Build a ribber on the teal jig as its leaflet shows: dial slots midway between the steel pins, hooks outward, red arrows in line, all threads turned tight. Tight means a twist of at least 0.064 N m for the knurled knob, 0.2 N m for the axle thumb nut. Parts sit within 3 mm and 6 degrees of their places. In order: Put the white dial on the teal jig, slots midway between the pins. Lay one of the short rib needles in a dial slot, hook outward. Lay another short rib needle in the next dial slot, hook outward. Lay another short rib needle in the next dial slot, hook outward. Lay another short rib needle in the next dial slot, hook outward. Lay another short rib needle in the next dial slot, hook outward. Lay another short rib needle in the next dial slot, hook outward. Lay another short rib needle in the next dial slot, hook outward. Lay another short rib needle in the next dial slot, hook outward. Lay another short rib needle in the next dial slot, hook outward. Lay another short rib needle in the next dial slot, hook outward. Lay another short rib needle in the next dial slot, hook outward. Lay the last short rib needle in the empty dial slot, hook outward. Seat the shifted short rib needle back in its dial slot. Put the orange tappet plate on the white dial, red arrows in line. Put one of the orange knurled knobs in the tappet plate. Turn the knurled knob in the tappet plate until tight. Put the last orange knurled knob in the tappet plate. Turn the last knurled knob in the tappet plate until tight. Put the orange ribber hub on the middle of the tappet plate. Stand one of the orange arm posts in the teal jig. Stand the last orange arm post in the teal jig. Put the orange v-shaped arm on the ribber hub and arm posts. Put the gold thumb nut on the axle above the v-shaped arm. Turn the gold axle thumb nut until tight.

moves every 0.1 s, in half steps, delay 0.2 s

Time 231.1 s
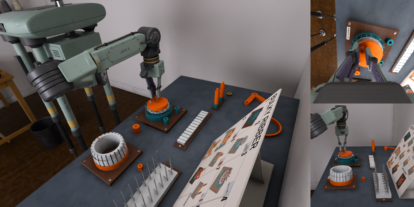C534 R492604422500600500583500445014e422552364

R499502498500618500500e502504499
R499502498500620500500e501498502
R500502500500622500500e501496502
R500504500500620500500e502502499
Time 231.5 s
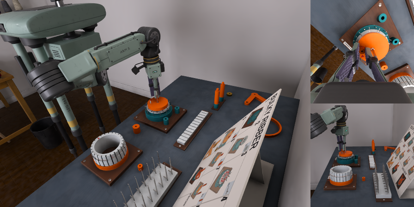C534 R492604422501600500511500401014e422552365

R501502497500622500500e500500500
R501502497500620500500e502502499
R501502497500620500500e504506498
R501502497500622500500e503508496
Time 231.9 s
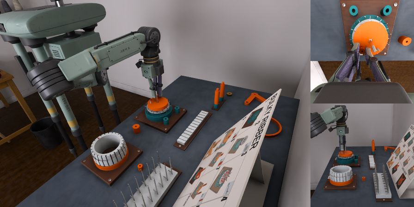C534 R492604422500600500424500436014e422551365

R500502496500620500500e494488505
R500502496498614501500e495488504
R500502496498578501500e500500500
hold
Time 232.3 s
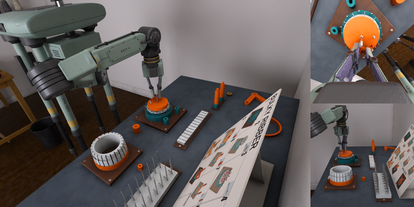C534 R492604422500600500400500506014e422551365

R500502496
hold
R500500500500500500500
hold
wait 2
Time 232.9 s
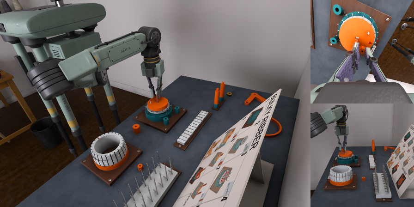C534 R492604422500600500405500530014e422551365

R500500500500500500510
R500500500500500500505
hold
hold
R500500500500498500500
